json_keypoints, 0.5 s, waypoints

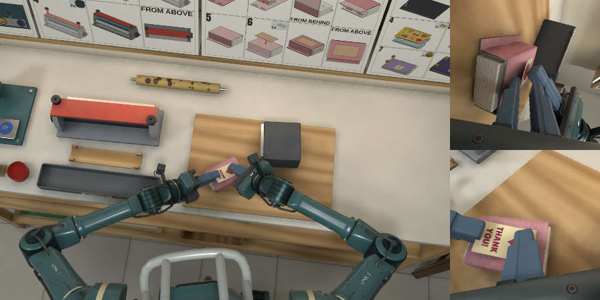R 503 -49 60, 50 60 -63, 77 -64 0, 0. L 474 6 63, 46 -81 -37, 19 -32 93, 13. Base. Camera 46 -39 1496, 34 1 -94, 4 -100 0
{"right": {"points": [443.2, -120.5, 135.2, 495.3, -42.5, 59.6, 510.6, -55.3, 59.7]}, "left": {"points": [419.2, 102.7, 108.1, 477.4, 0.6, 78.7, 471.1, 11.1, 48.3]}, "base": [0.0, 0.0, 0.000]}

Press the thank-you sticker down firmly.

{"right": {"points": [442.7, -121.3, 131.9, 494.3, -43.8, 55.5, 509.7, -56.6, 55.5]}, "left": {"points": [408.5, 121.6, 111.9, 465.0, 21.3, 76.4, 461.1, 27.9, 57.6]}, "base": [0.3, -0.3, 0.000]}
